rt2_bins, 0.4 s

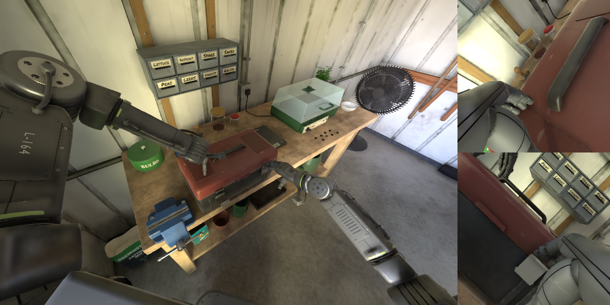R 569 -68 1006, 29 36 -89, 55 70 46, 81, tips 13 -10 103, 18 90 104, 3 91 105, -11 90 102, -24 88 86. L 526 209 1069, 2 1 -100, -93 -36 -2, 81, tips 13 10 103, 18 -89 104, 3 -91 104, -11 -90 102, -24 -88 86. Camera 130 18 1560, 69 16 -71, 23 -97 0

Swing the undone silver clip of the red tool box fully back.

0 119 118 115 128 128 128 0 128 128 128 128 127 128 128 126 128 128 128 128 128 128 128 128 127 128 128 128 128 0 128 128 128 128 128 128 128 128 128 128 128 128 128 128 128
